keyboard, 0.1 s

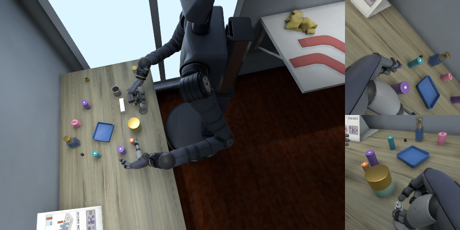R -218 1022 563, 29 72 -63, -91 0 -42, 7, tips 15 31 125, 15 62 126, 6 43 75, -10 40 66, -22 39 59. L -243 960 265, -61 32 72, 61 -40 69, 96, tips 15 12 123, 21 -106 124, 4 -106 125, -13 -107 122, -28 -104 102. Base. Camera 1107, -3 90 43, 100 3 0

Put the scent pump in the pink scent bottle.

R> x7 thumb 0 3 0 index 0 -2 0
